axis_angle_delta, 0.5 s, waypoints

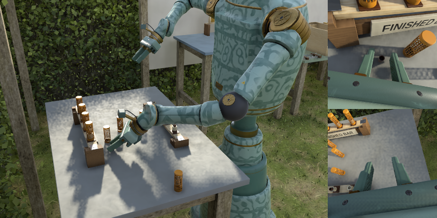R 410 -349 220, 75 13 -65, 16 -99 -1, 38. L 615 65 23, 71 -30 -64, -38 -92 1, 32. Base. Camera 740 1080 661, -28 -86 -44, -95 31 0

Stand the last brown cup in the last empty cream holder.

right position: 0.0 0.0 0.0
left position: 0.0 0.0 0.0; gripper: 0.7
base: 0.0 0.0 0.0
